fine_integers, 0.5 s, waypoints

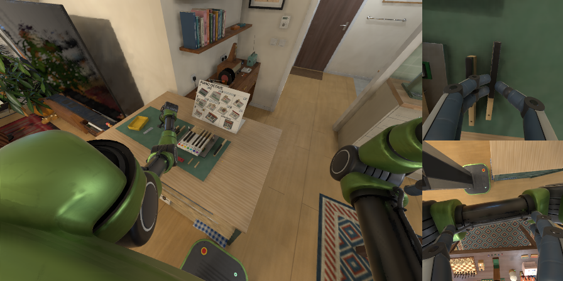R 270 -206 1447, 0 0 -100, 100 0 0, 126, tips 0 -75 146, 12 74 147, -12 74 147. L 589 670 936, 0 -1 -100, -2 100 -1, 7, tips 0 12 145, 12 -12 146, -12 -12 146. Base. Head 30 48. Camera 104 41 1663, 58 33 -75, 50 -87 0
27033,-20575,144698,-22211,-22211,37,12610,0,-7484,14560,1152,7361,14675,-1151,7361,14675,58940,67004,93625,-251,31411,-198,682,0,1217,14473,1151,-1159,14625,-1152,-1191,14606,0,0,0,5225,8382

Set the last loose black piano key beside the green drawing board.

27025,-20565,144700,-22205,-22205,31,12610,0,-7483,14560,1151,7360,14675,-1152,7360,14675,58946,67007,93644,-251,31407,-200,1400,0,1619,14442,1151,-1609,14590,-1152,-1662,14564,-6,-1,-2,5223,8382
